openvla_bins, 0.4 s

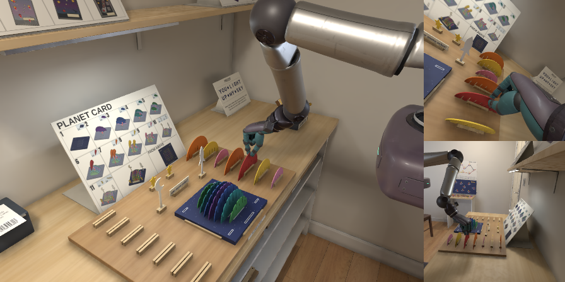R 134 38 1066, -10 84 53, -76 -40 50, 0, tips 15 38 124, 17 52 126, 6 44 73, -10 41 65, -21 39 59. Base. Camera 632, 1 -88 -48

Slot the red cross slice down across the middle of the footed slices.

128 115 118 128 125 126 0 128 129 127 128 128 128 128 128 126 128 128 126 128 128 127 128 128 128
